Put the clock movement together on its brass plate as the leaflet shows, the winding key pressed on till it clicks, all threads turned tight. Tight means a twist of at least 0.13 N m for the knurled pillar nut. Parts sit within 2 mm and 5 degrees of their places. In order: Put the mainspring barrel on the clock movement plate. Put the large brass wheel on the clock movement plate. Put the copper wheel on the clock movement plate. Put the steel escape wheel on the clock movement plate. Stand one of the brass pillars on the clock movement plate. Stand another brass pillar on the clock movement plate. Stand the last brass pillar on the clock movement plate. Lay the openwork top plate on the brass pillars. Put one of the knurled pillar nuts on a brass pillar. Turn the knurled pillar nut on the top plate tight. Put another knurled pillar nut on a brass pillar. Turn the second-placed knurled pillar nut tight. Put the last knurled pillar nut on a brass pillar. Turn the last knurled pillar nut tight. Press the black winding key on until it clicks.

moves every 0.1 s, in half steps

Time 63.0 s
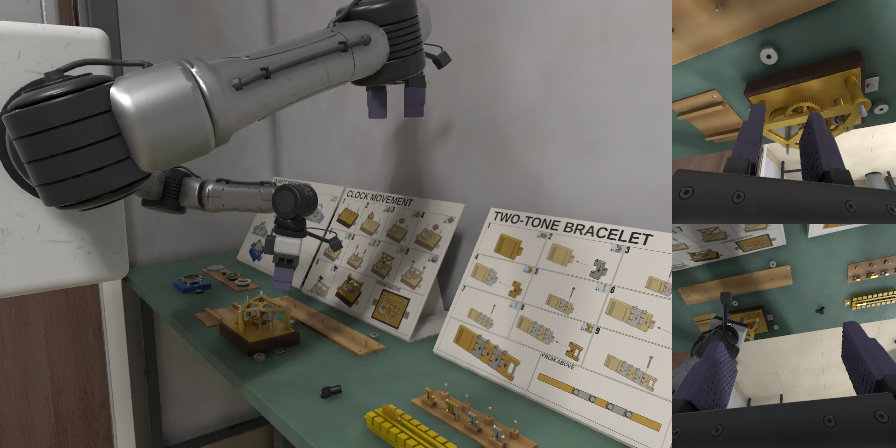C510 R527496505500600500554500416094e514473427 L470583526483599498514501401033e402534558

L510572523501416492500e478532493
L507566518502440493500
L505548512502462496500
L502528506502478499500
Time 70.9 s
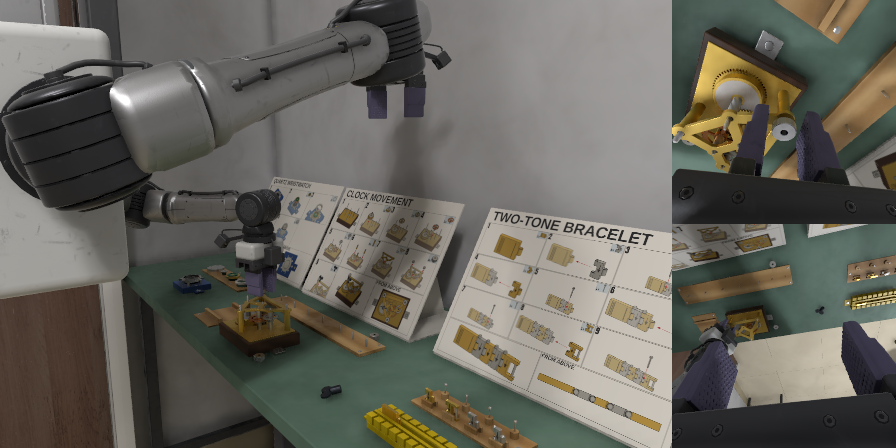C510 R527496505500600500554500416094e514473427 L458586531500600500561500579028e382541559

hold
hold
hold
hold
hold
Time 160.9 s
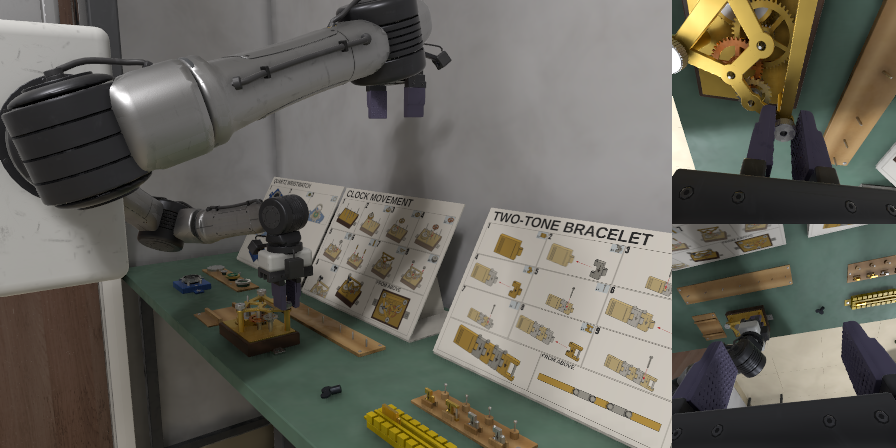C510 R527496505500600500554500416094e514473427 L474587508500600500585500553018e404552548

hold
hold
L502500499500550500500
L502500499500600500500e506470519
L502500499500622500500
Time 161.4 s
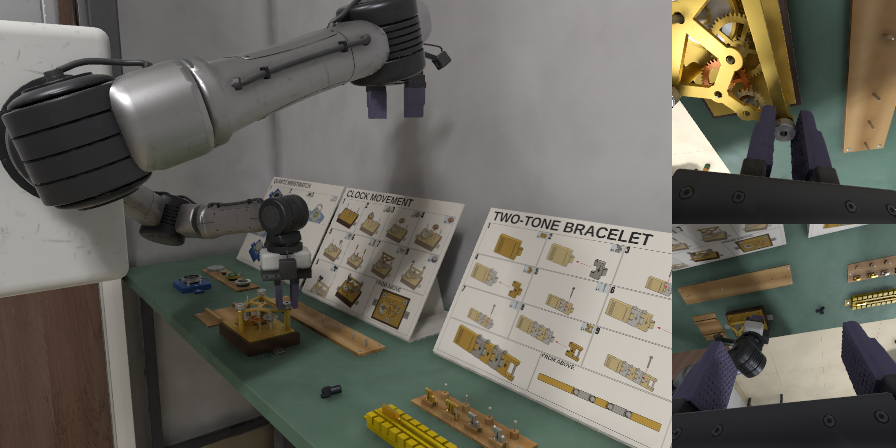C510 R527496505500600500554500416094e514473427 L474587508500600500600500509018e404549550

L500500500500622500500
L500500500500622500500
L500500500500622500500e507468515
L500500500500622500500
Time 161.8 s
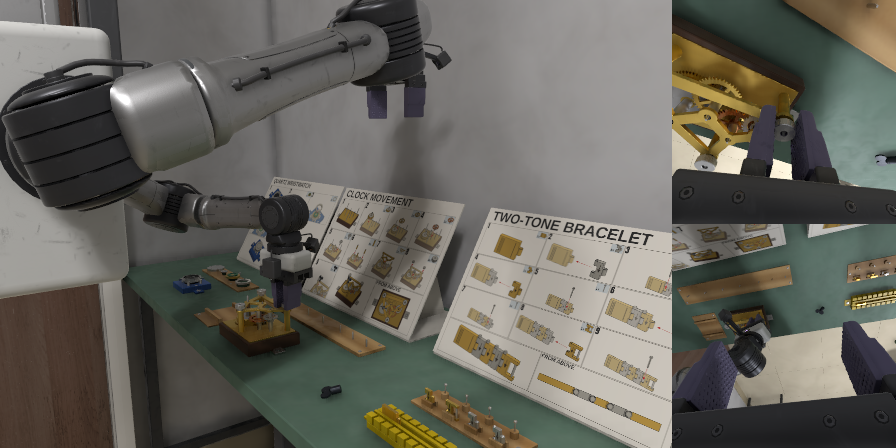C510 R527496505500600500554500416094e514473427 L474587508500600500569500427018e406542553

L500500500500620500500
L500500500500620500500
L498500501500622500500
L498500501500622500500e506470510
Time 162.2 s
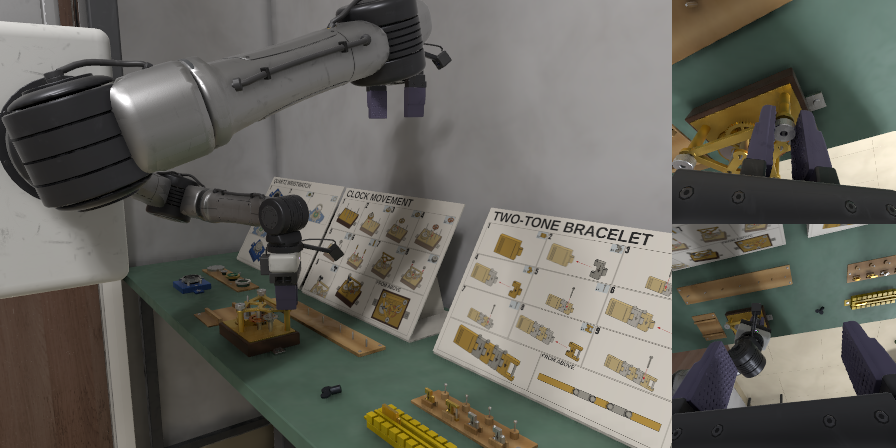C510 R527496504500600500554500416094e514473427 L474587508500600500486500401018e407537555

L498500501500622500500
L498500501500622500500
L498500501500622500500
L498500501500620500500
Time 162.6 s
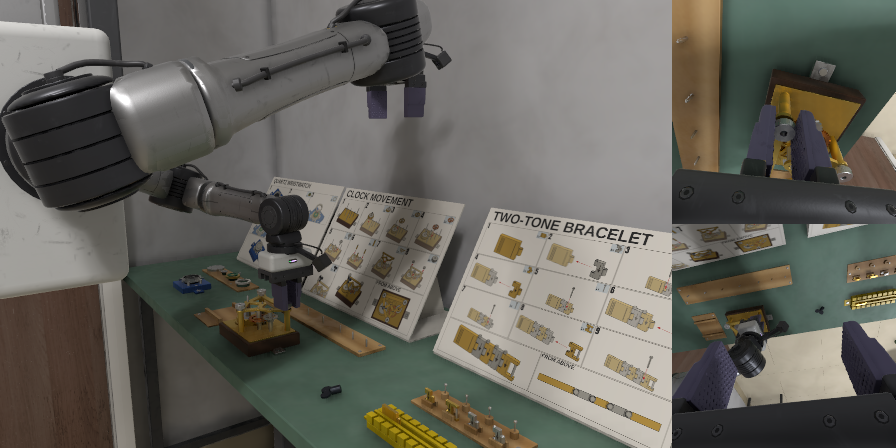C510 R527496504500600500554500416094e514473427 L474587508500600500414500449018e409532557

L500500503500620500500e508472506
L500500503500622500500
L500500503500622500500
L500500503502622499500
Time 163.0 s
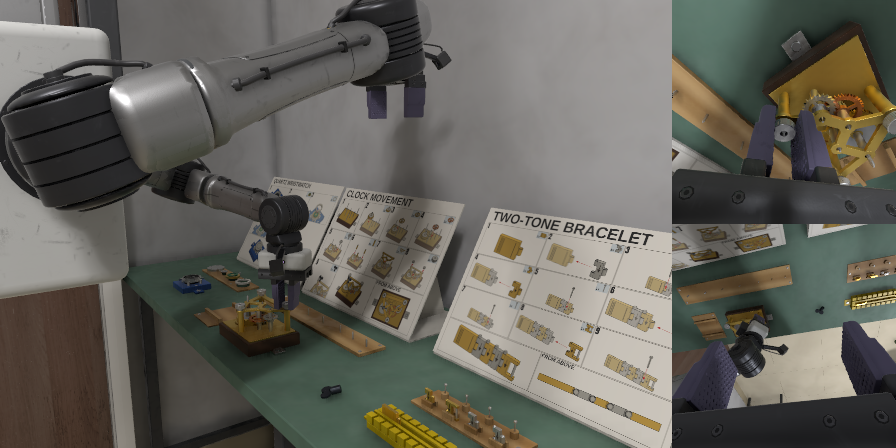C510 R527496504500600500554500416094e514473427 L474587508500600499406500535018e410527558

L500500503502622499500
L500500503500622500500
L501500502500622500500e510474502
L501500502500620500500
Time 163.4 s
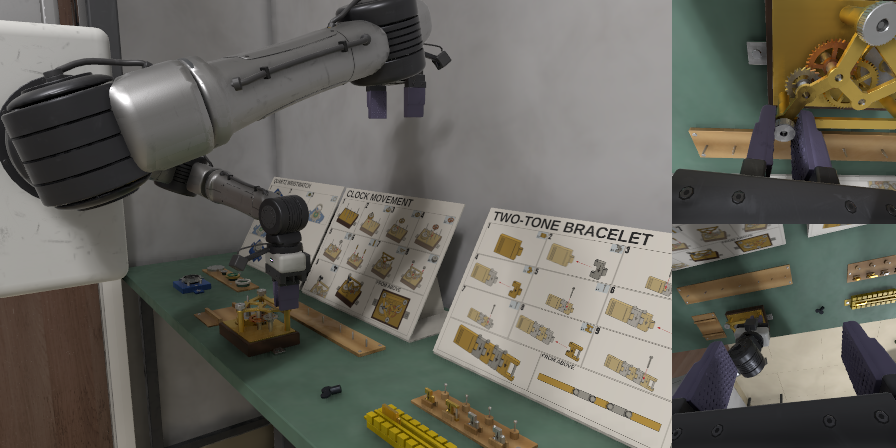C510 R527496504500600500554500416094e514473427 L473587508500600500469500595018e412522559

L501500502500622500510
L501500502500622500508
L501500502500614500500
L501500502500572500500
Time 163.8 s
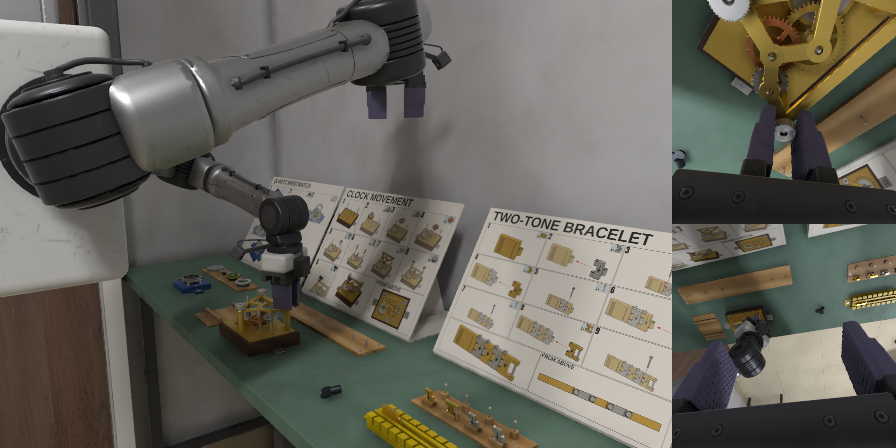C510 R527496505500600500554500416094e514473427 L474587508499600500549500587022e414518559

hold
L502500499499504498500
hold
L500500500500500500500
hold
L500500500
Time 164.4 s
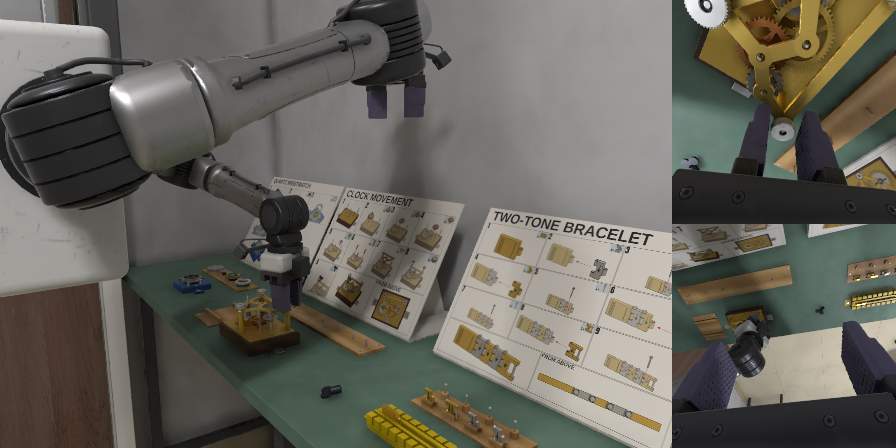C510 R527496505500600500554500416094e514472427 L474587508500600500554500584026e414518559

hold
hold
L500500500500454500500e500502500
L500500500500408500500
L500500500500390500500
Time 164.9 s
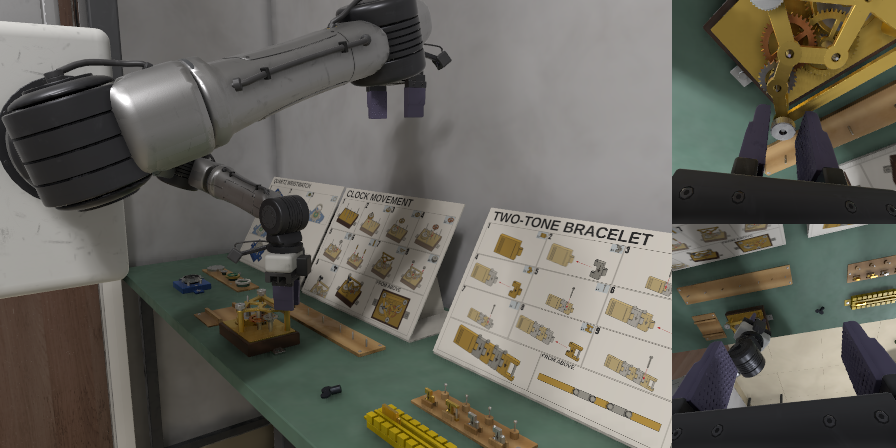C510 R527496505500600500554500416094e514473427 L474587508500600500514500599026e413519559

L500500500500390500500
L500500500500388500500
L500500500500388500500
L499502498500388500500e496512498
